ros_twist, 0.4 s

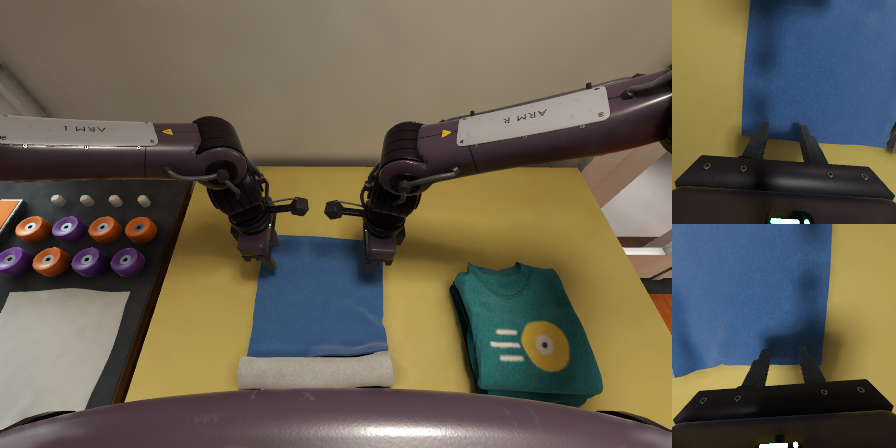R 435 -66 831, -1 10 -99, 100 0 -1, 40. L 444 131 832, 0 -11 -99, -100 1 0, 42. Base. Head 0 56. Camera 128 1 1416, 55 0 -83, 0 -100 0

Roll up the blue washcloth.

right_twist: {linear: {x: 0.060, y: 0.004, z: -0.021}, angular: {x: 0.00, y: 0.00, z: 0.00}}
right_gripper: {position: 0.040}
left_twist: {linear: {x: 0.072, y: -0.005, z: -0.018}, angular: {x: 0.00, y: 0.00, z: 0.00}}
left_gripper: {position: 0.042}
cmd_vel: {linear: {x: 0.000, y: 0.000}, angular: {z: 0.000}}
head: {pan: 0.00, tilt: 0.00}
